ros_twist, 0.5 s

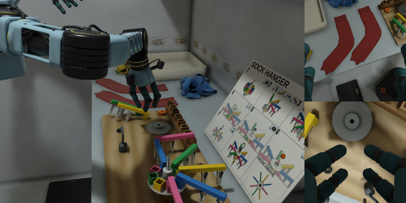R 430 -301 927, 17 0 -99, 5 -100 1, 21, tips 19 -19 131, 19 19 131, -19 19 131, -19 -19 131. L 386 183 1204, 55 -41 -73, -67 -73 -9, 112, tips 19 66 131, 19 -66 131, -19 -66 131, -19 66 131. Base. Camera -55 -1053 1339, 51 76 -41, 83 -56 0

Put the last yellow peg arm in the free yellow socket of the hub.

right_twist: {linear: {x: 0.059, y: 0.138, z: -0.039}, angular: {x: 0.36, y: 0.82, z: -0.66}}
right_gripper: {position: 0.021}
right_thumb: {thumb_x: 0.000, thumb_y: 0.000, thumb_z: 0.000}
right_index: {index_x: 0.000, index_y: 0.000, index_z: 0.000}
right_middle: {middle_x: 0.000, middle_y: 0.000, middle_z: 0.000}
right_ring: {ring_x: 0.000, ring_y: 0.000, ring_z: 0.000}
left_twist: {linear: {x: 0.001, y: 0.001, z: 0.000}, angular: {x: 0.00, y: 0.00, z: 0.00}}
left_gripper: {position: 0.112}
left_thumb: {thumb_x: 0.000, thumb_y: 0.000, thumb_z: 0.000}
left_index: {index_x: 0.000, index_y: 0.000, index_z: 0.000}
left_middle: {middle_x: 0.000, middle_y: 0.000, middle_z: 0.000}
left_ring: {ring_x: 0.000, ring_y: 0.000, ring_z: 0.000}
cmd_vel: {linear: {x: 0.000, y: 0.000}, angular: {z: 0.000}}
